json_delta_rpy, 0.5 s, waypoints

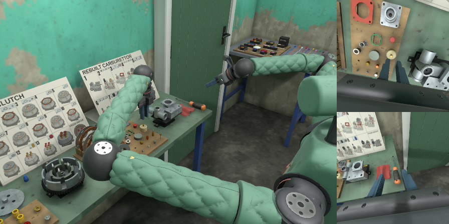R 666 -342 1017, 79 -1 -62, -1 -100 0, 48. L 806 24 936, 0 0 -100, 0 -100 0, 17. Base. Camera 49 835 1626, 52 -68 -52, -79 -61 2

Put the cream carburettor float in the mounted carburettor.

{"right": {"position": {"x": 0.3, "y": -0.5, "z": -0.4}}, "left": {"position": {"x": 2.3, "y": 5.8, "z": -13.1}, "rotation": {"roll": 0.1, "pitch": 0.0, "yaw": 0.0}}, "base": {"forward": 0.0, "left": 0.1, "turn_left": 0.0}}
